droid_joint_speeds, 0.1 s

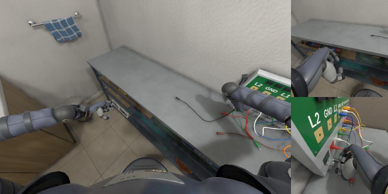R joints 53 72 -73 92 39 -100 172, 458 -608 71, 37 -40 -84, -74 -68 0, 2, tips 17 34 106, 19 56 108, 6 45 62, -10 44 56, -22 42 51. L joints 75 78 -107 128 51 -20 70, 412 182 90, -10 -57 -82, -98 18 0, 13, tips 17 -27 107, 17 -67 107, 7 -44 74, -10 -40 66, -22 -39 60. Torso joints 752. Base. Head -2 52. Camera 126 -3 597, 62 -2 -79, -3 -100 0

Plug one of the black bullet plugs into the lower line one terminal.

[0.02, -0.04, 0.00, -0.09, -0.01, 0.03, -0.05, 1.00, 0.000, 0.000, 0.000, 0.000, 0.000, 0.000, 0.000, 0.000, 0.000, 0.000, 0.000, 0.000, 0.000, 0.000, 0.000, 0.00, 0.00, 0.00, 0.00, 0.01, 0.00, -0.01, 0.86, 0.000, 0.000, 0.000, 0.000, 0.000, 0.000, 0.000, 0.000, 0.000, 0.000, 0.000, 0.000, 0.000, 0.000, 0.000, 0.000, 0.000, 0.000, 0.00, 0.00, 0.00]
